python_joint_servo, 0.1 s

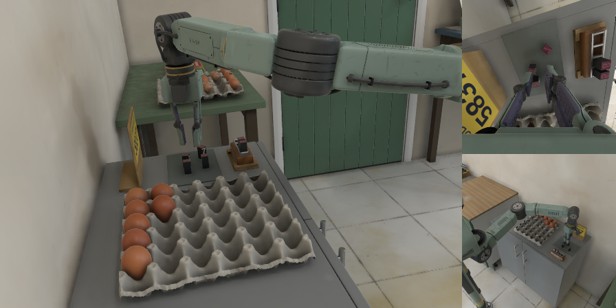R joints -22 101 89 74 80 94 40, 813 -162 80, 0 0 -100, -100 4 0, 23. Torso joints 608. Base. Camera 632 744 435, 9 -91 -41, -99 -6 -9
arm.servo_j([-0.387, 1.761, 1.553, 1.293, 1.392, 1.641, 0.694])
arm.gripper.move(0.023)
torso.move(0.608)
base.move(0.000, 0.000, 0.000)

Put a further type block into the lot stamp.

arm.servo_j([-0.360, 1.739, 1.572, 1.237, 1.414, 1.624, 0.756])
